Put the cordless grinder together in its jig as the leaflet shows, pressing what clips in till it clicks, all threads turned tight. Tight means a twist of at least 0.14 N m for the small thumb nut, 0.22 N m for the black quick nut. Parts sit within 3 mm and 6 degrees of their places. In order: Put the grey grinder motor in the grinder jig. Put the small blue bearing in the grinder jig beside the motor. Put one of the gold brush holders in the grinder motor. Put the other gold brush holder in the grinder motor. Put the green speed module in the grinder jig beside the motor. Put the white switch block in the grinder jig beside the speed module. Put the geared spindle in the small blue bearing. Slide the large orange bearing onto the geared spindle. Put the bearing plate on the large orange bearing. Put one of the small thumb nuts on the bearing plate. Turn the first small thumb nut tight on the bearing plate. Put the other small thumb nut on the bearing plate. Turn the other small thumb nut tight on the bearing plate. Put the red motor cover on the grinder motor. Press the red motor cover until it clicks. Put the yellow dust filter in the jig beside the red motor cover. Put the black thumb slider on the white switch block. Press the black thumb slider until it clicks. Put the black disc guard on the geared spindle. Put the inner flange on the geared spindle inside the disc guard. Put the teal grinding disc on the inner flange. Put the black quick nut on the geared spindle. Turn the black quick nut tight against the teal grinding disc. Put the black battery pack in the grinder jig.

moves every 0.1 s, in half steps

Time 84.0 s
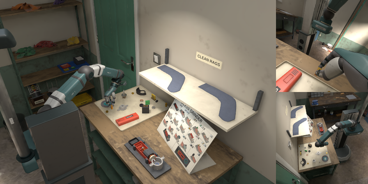C532 R443755599512594467418491444001t516535624i516557626m506545563e413671568

B424500499
B424500498
Rt500508498i501490497 B423500498
B424500499
B426500499
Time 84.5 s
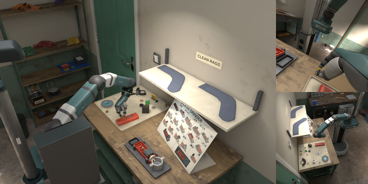C532 R466755567512594467417491444002t516534624i516556626m506545563e436671536

B430500499
B433500499
B437500499
B442500499
B447500499
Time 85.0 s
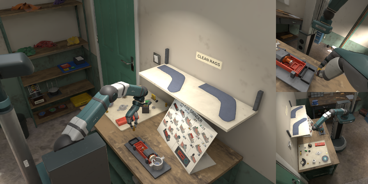C532 R485755539512594467417491445002t515534624i516556626m506545563e455671508

B454500499
B461500499
B469500499
B476500500
B484500500
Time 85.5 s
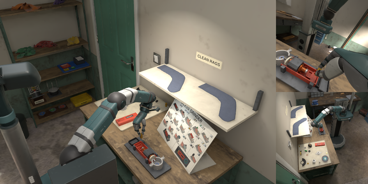C532 R496755523511594468417491445002t515534624i516556626m506545563e466671492

B492500500
hold
hold
hold
hold
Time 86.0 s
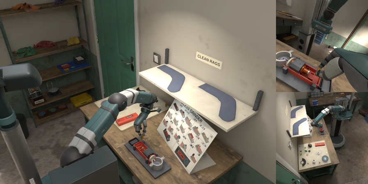C532 R497755521511594467417491445002t515534624i516556626m506545563e467671491

R504498493
R508498486502502501500
R520500468505504503500
R529504452507506504500
R529516452507506504500
